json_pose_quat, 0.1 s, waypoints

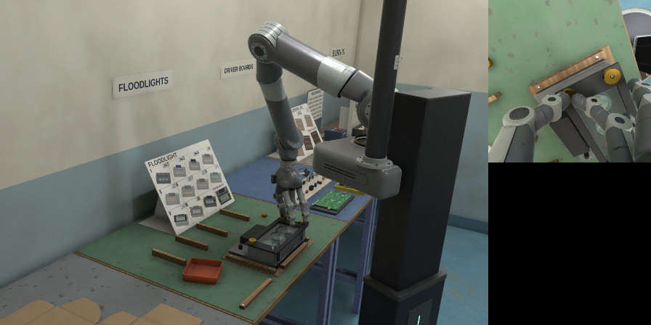R 447 -15 111, 0 -1 -100, -99 13 0, 1, tips 0 -11 176, 30 95 177, 0 13 177, -30 98 175. Base. Camera -789 1114 830, 76 -57 -31, -59 -81 4
{"arm": {"position": [0.447, -0.015, 0.111], "rotation": [0.003, 0.660, -0.751, 0.001], "gripper": 0.001, "thumb": [0.000, -0.011, 0.176], "index": [0.030, 0.095, 0.177], "middle": [0.000, 0.013, 0.177], "ring": [-0.030, 0.098, 0.175]}, "base": [0.000, 0.000, 0.000]}

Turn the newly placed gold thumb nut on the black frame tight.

{"arm": {"position": [0.447, -0.013, 0.107], "rotation": [0.004, 0.474, -0.881, 0.003], "gripper": 0.000, "thumb": [0.000, 0.022, 0.154], "middle": [0.000, -0.036, 0.144], "ring": [-0.030, 0.098, 0.176]}}
